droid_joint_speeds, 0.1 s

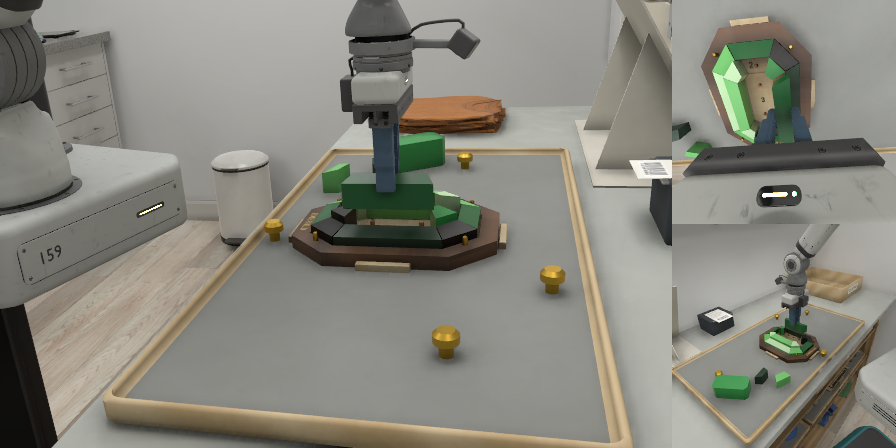R joints -23 25 118 0 37 6, 482 181 105, 0 0 -100, 29 -96 0, 21. Torso joints 505. Camera 832 -497 340, -50 79 -35, 86 51 -7

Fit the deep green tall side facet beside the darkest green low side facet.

[-0.04, 0.10, -0.01, -0.06, -0.04, 0.09, 1.00, 0.000]
